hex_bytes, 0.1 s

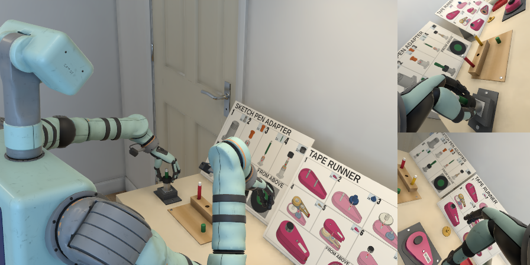R 131 627 1020, 0 100 0, 75 0 66, 81, tips 13 -10 103, 18 89 104, 3 90 105. L -105 780 1478, 0 100 0, -100 0 4, 25, tips 14 -21 105, 20 -58 106, 6 -58 106. Camera 851, 0 38 92, 100 0 0

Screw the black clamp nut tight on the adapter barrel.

8008008008008008000008008008008008008008008008008017FF7F18098017B1A8A80280F8047F77EB802800800800
